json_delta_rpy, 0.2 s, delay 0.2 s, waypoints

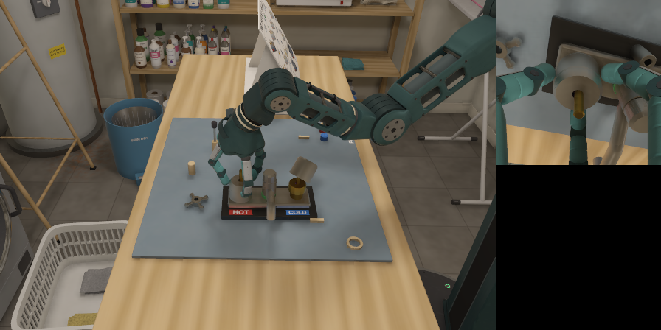R 585 274 72, 0 1 -100, -100 2 0, 52, tips 0 -35 152, 29 17 152, -29 17 152. Base. Camera 390 1001 680, 19 -78 -60, -97 -25 1

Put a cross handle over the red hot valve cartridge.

{"arm": {"position": {"x": 0.0, "y": 0.0, "z": 50.0}, "rotation": {"roll": -0.1, "pitch": 0.0, "yaw": -0.3}, "grip": 0.37, "thumb": {"thumb_x": 0.0, "thumb_y": -0.2, "thumb_z": 0.0}, "index": {"index_x": 0.2, "index_y": 0.5, "index_z": 0.0}, "middle": {"middle_x": -1.6, "middle_y": 0.8, "middle_z": 0.0}}}
